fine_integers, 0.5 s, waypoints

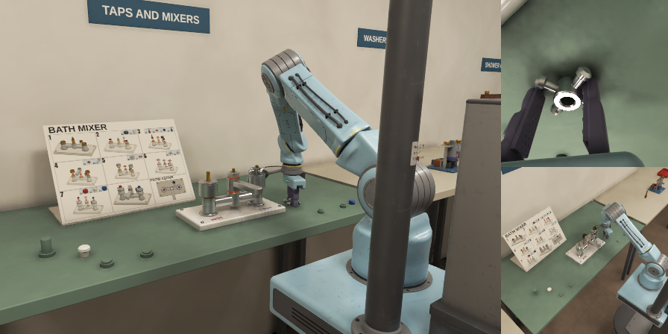R 569 -180 15, 0 0 -100, 93 -37 0, 40. Base. Camera -381 664 397, 80 -57 -21, -58 -82 1
56871,-18018,1536,-25958,-17666,-57,3994,0,0,0

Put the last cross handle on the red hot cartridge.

56924,-18031,1521,-25910,-17744,-61,0,2,-19,0
